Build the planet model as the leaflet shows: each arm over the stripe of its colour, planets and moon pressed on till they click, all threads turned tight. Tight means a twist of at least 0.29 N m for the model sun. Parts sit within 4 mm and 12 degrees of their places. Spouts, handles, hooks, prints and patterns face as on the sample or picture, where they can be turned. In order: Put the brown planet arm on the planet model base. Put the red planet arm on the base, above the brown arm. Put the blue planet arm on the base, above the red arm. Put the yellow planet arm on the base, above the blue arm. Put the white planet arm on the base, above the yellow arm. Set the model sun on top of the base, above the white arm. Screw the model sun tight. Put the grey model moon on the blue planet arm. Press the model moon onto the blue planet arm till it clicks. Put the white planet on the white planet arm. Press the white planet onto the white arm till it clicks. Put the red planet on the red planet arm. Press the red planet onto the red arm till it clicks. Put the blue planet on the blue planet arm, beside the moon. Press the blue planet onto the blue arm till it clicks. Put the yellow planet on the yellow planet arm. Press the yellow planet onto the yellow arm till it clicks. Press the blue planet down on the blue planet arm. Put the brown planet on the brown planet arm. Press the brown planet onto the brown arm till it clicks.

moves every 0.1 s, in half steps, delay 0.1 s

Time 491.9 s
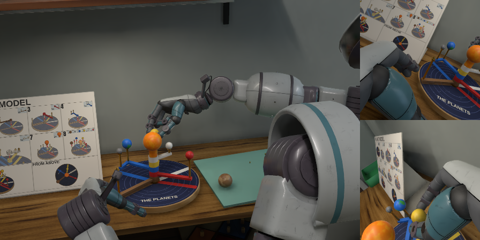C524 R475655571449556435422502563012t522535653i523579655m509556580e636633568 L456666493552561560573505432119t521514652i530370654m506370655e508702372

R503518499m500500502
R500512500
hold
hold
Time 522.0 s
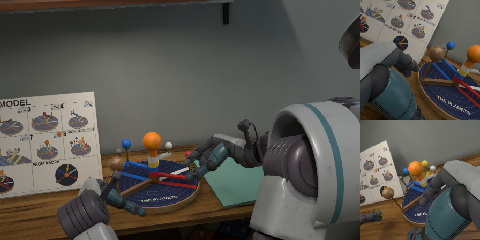C524 R501647498418557493492501600031t522523653i522594654m509555593e617639561 L456666493552561560573505432119t521514652i530370654m506370655e508702372

done
